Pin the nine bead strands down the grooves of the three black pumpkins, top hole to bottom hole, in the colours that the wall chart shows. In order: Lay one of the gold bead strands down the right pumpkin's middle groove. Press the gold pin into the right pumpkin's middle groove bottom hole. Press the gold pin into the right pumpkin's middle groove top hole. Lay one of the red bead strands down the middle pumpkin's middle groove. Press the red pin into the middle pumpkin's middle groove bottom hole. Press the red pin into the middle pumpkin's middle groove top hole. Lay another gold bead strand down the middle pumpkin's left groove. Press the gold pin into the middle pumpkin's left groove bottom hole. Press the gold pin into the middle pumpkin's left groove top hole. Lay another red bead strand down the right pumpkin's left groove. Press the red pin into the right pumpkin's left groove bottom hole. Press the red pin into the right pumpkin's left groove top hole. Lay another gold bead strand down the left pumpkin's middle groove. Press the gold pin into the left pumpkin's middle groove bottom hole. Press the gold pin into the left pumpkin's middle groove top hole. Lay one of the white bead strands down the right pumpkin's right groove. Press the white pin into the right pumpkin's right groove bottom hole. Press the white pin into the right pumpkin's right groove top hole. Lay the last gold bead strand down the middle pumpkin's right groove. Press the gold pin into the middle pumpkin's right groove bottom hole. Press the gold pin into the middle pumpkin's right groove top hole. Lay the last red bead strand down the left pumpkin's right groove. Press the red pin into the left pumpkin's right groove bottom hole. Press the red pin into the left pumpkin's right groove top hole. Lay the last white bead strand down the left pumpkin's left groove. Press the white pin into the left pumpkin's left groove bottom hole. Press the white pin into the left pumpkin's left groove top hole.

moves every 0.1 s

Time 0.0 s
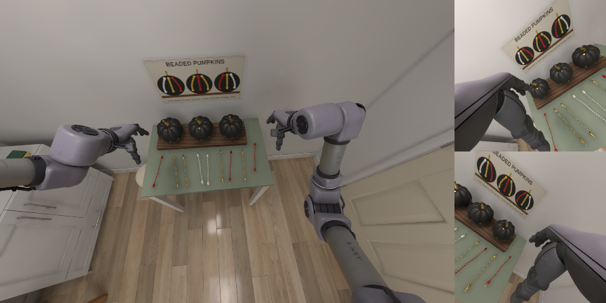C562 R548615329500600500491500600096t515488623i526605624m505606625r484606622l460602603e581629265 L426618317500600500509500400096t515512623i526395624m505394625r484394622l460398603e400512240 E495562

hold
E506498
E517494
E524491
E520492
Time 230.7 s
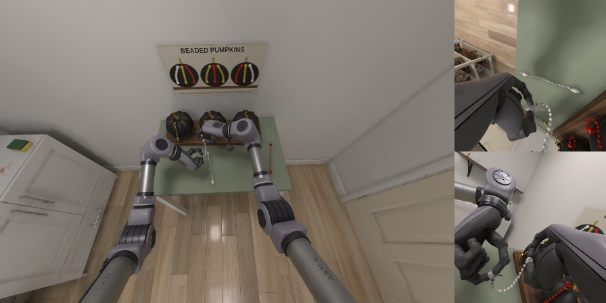C559 R470642354452588504421455542000t514535610i522556611m505545563r488543556l472540550e536623270 L469656341572540558485428568000t513465609i522445610m505455563r488457556l472459551e428637254 E500560

B496532485
B497526488
B498520491
B498513494
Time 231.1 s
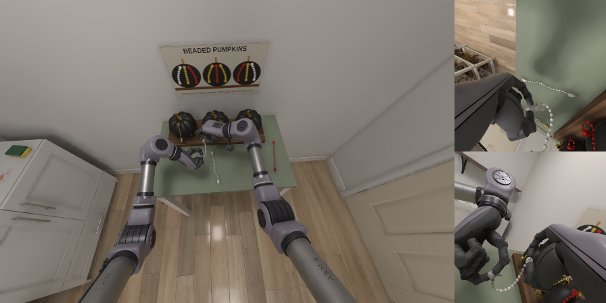C561 R475649347452588504421455542000t514535610i522556611m505545563r488543556l472540550e540630263 L474664334572540557485428568000t513465609i522445610m505455563r488457556l472459551e431645247 E500560

B499506497
hold
hold
hold
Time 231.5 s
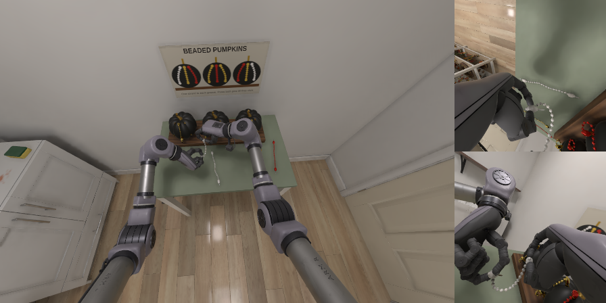C560 R472645353453588504421455542000t514535610i522556611m505545563r488543556l472540550e536626269 L471659339571540558485428568000t513465609i522445610m505455563r488457556l472459551e428640253 E500560

hold
hold
hold
hold
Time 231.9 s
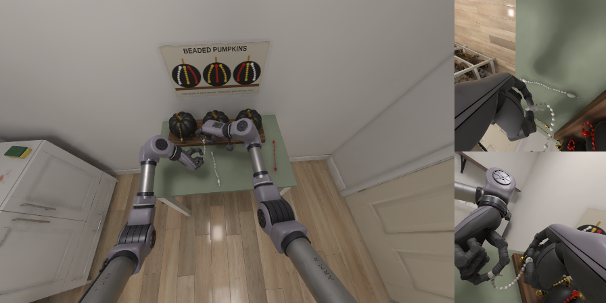C560 R472645353453588504421455542000t514535610i522556611m505545563r488543556l472540550e536626269 L471659339571540558485429568000t513465609i522445610m505455563r488457556l472459551e428640253 E500560

hold
hold
hold
hold
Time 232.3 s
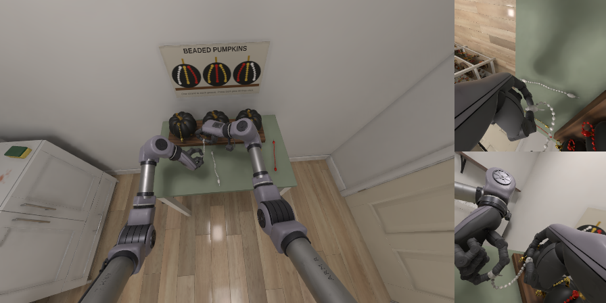C560 R472645353453588504421455542000t514535610i522556611m505545563r488543556l472540550e536626269 L471659339571540558485429568000t513465609i522445610m505455563r488457556l472459551e428640253 E500560

hold
hold
hold
hold
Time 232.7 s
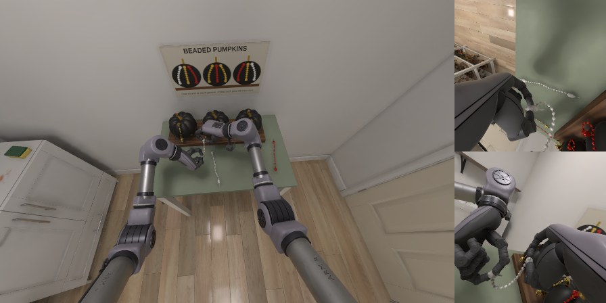C560 R472645353453588504421455542000t514535610i522556611m505545563r488543556l472540550e536626269 L471659339571540558485429568000t513465609i522445610m505455563r488457556l472459551e428640253 E500560

hold
hold
hold
hold
